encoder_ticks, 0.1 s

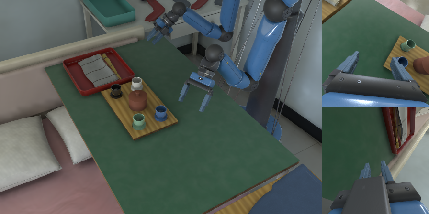R joints 4 -6 134 3 -86 -93, 502 -235 87, 67 0 -75, 75 0 67, 33. L joints 15 5 136 -16 -103 -164, 479 381 149, 51 41 -76, 63 -78 0, 91. Torso joints 547. Base. Camera 884 1376 1097, -20 -71 -67, -97 25 2
2097,1984,3570,2083,1065,985,33,2213,2107,3601,1865,873,177,91,547,0,0,2048

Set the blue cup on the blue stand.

2097,1984,3569,2083,1065,985,33,2231,2088,3619,1867,887,166,94,547,0,0,2048
